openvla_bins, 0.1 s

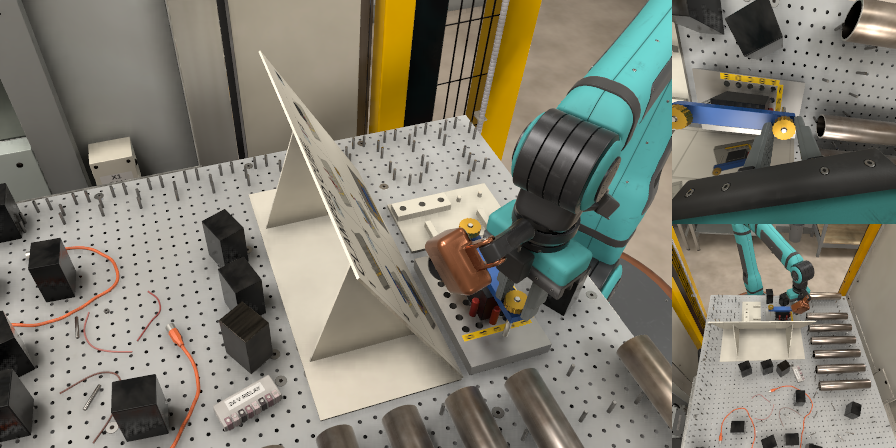R 225 93 777, 0 70 72, 61 57 -55, 30. Base. Camera 726, 0 -69 -72

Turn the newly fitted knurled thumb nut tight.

128 128 128 128 144 144 0 128 128 128
